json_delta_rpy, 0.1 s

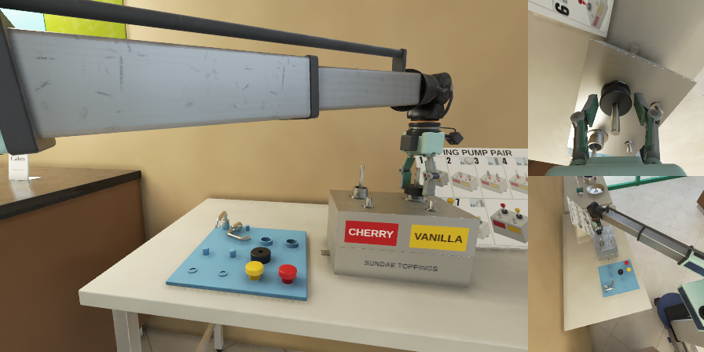R 783 679 961, 0 0 -100, 39 -92 0, 58. Base. Camera 507 38 1100, -16 97 -19, 99 16 1

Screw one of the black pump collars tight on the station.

{}
